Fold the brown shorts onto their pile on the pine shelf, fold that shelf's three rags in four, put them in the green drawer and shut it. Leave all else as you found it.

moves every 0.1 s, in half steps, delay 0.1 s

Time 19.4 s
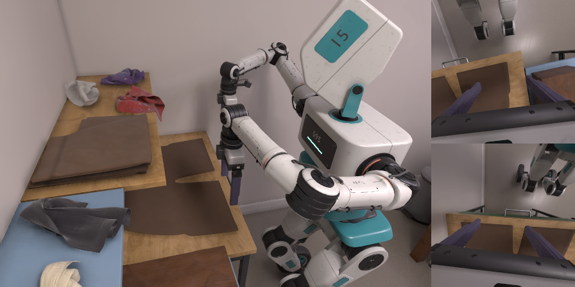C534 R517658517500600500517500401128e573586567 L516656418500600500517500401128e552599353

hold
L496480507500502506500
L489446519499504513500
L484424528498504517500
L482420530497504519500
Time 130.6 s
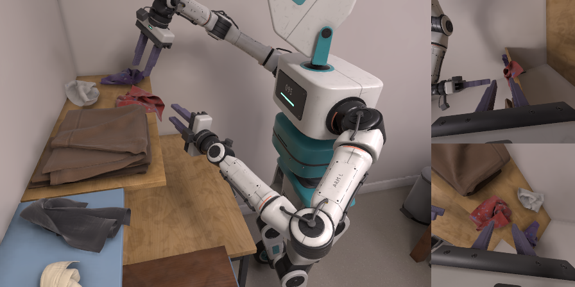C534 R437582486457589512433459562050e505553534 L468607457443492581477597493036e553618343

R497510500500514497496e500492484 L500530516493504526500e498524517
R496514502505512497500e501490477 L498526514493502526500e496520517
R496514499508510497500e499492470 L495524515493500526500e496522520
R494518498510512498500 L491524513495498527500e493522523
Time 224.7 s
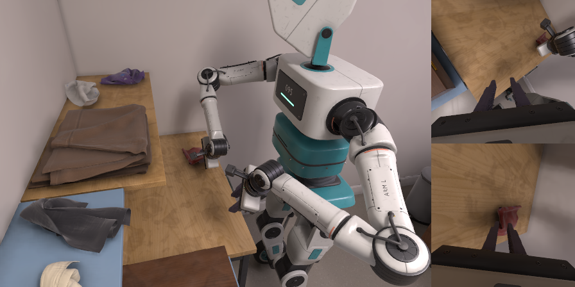C534 R489688505471570565483430569024e497600523 L520668414475585546517457589040e586611326

R495446472476494503500
R496466483485496502500
hold
R498500499
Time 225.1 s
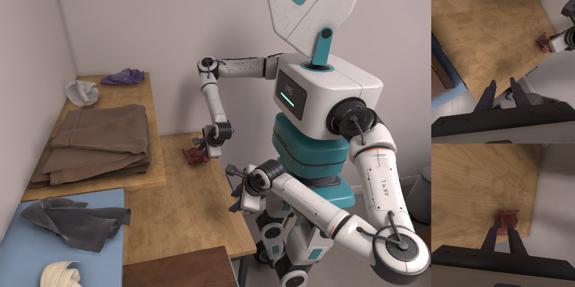C534 R488680501468577555481438576027e496594529 L520668414474585546517457589040e586611326

hold
hold
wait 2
R495472490489496501503
R490444478479494503500
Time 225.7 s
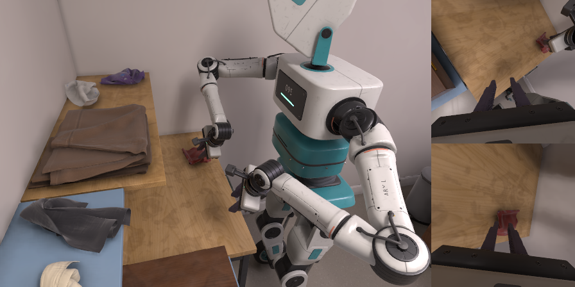C534 R488680500468577555481438576027e496592531 L519668414474585546517457589040e586611326

R487432473476492506500
R484432473476492506500
R482432471478494507500
R479432469482494508503
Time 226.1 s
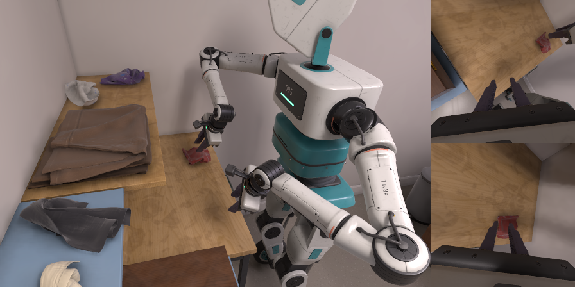C534 R485665494461584538479452585030e499583540 L519668414474585546517457589040e586611326

R477430469484494510500
R474428469484496510500e511456518
R471428469484496510500e511460518
R468428472484494510500
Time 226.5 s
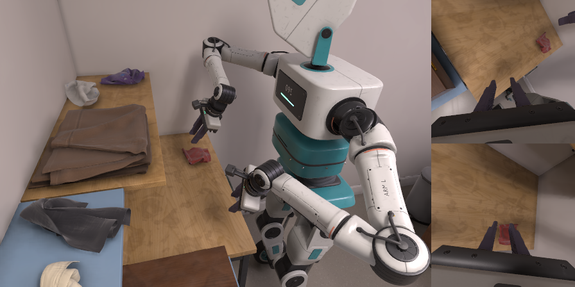C534 R480649488454585525479462590033e501574544 L519668414474585546517457589040e586610326

R467428474484494510500
R467428480484494510503
R465428485484496510500
R465426491485496511504
